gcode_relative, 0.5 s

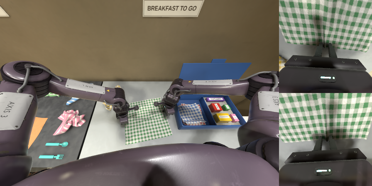R 392 -238 13, 0 1 -100, 100 4 0, 22. L 375 55 13, 0 0 -100, -100 -5 0, 19. Base. Head -8 54. Camera 126 -11 670, 58 -8 -81, -14 -99 0

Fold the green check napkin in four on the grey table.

T1 G91 G1 X-0.7 Y0.1 Z0.4 A-0.4 B0.0 C0.0 S16.4
T2 G91 G1 X-0.1 Y-0.1 Z0.4 A0.0 B0.0 C0.0 S13.8
